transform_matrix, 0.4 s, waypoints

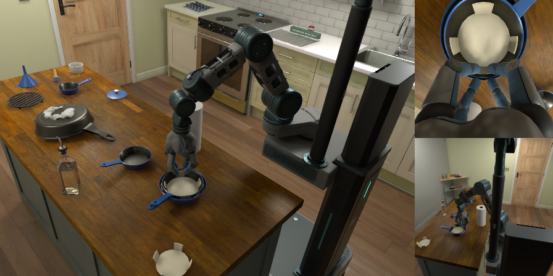R 271 509 57, 1 0 -100, 98 19 1, 29, tips 0 -24 157, 24 0 157, 0 24 158, -24 0 158. Base. Camera -425 1122 818, 57 -60 -56, -70 -71 5
matrix: -0.187 0.982 0.005 0.271 0.982 0.187 0.002 0.509 0.001 0.006 -1.000 0.057; gripper: 0.029; thumb: 0.000 -0.024 0.157; index: 0.024 0.000 0.157; middle: 0.000 0.024 0.158; ring: -0.024 0.000 0.158
base: 0.000 0.000 0.000

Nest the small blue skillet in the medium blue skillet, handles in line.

matrix: -0.197 0.980 0.005 0.274 0.980 0.197 0.001 0.511 0.000 0.005 -1.000 0.082; gripper: 0.055; thumb: 0.000 -0.042 0.157; index: 0.042 0.000 0.157; middle: 0.000 0.042 0.158; ring: -0.042 0.000 0.158
